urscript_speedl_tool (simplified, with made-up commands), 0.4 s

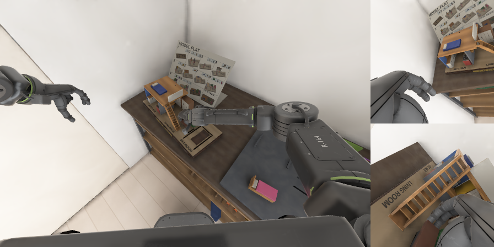R -1 578 454, 5 98 19, -63 -11 77, 41, tips 12 11 105, 19 65 105, 5 65 105, -8 36 47, -19 35 42. L -332 311 294, 0 100 0, -11 0 -99, 60, tips 13 -3 105, 20 -75 105, 5 -75 105, -8 -33 56, -18 -33 50. Base. Camera 640, 0 79 61, 100 0 0

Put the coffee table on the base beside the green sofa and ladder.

right: speedl(in_tool([-0.008, 0.009, 0.021, 0.25, 0.29, -0.03]), a=5)
right: rq_move(172)
right: set_thumb([0.000, 0.000, 0.000])
right: set_index([0.000, 0.000, 0.000])
right: set_middle([0.000, 0.000, 0.000])
right: set_ring([0.000, 0.000, 0.000])
right: set_little([0.000, 0.000, 0.000])
left: speedl(in_tool([0.000, 0.000, 0.000, 0.00, 0.00, 0.00]), a=5)
left: rq_move(65)
left: set_thumb([0.000, 0.000, 0.000])
left: set_index([0.000, 0.000, 0.000])
left: set_middle([0.000, 0.000, 0.000])
left: set_ring([0.000, 0.000, 0.000])
left: set_little([0.000, 0.000, 0.000])
set_base([0.000, 0.000, 0.000])
